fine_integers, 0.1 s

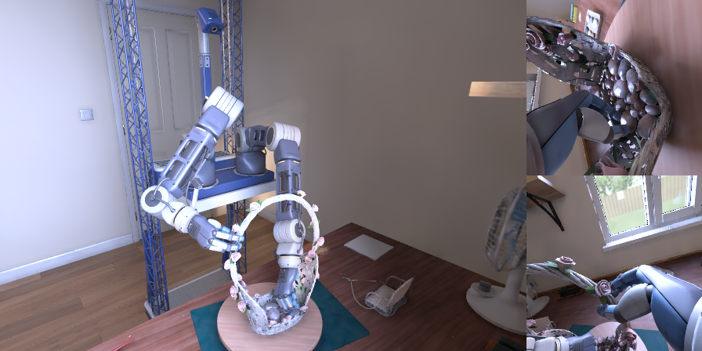R 750 -321 324, 39 82 -42, 90 -43 1, 18, tips 12 20 105, 20 47 105, 5 54 105, -9 35 51. L 799 -170 69, 41 23 -88, -20 97 16, 5, tips 13 -27 105, 13 -52 106, 5 -36 62, -8 -34 56. Camera 1270 -669 678, -74 61 -30, 64 77 0
74967,-32078,32416,-19052,-12069,-12187,1815,1173,1983,10467,2038,4692,10526,513,5424,10476,-852,3472,5092,79854,-17021,6909,-2242,26778,2780,481,1260,-2691,10455,1289,-5216,10558,529,-3647,6226,-817,-3400,5562

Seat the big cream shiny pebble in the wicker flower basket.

74952,-32103,32471,-19055,-12062,-12170,356,1430,2287,10443,1922,4360,10442,515,5416,10479,-850,3475,5083,79841,-17054,6942,-2237,26777,2782,559,1278,-2681,10470,1303,-5202,10556,515,-3659,6220,-816,-3409,5561
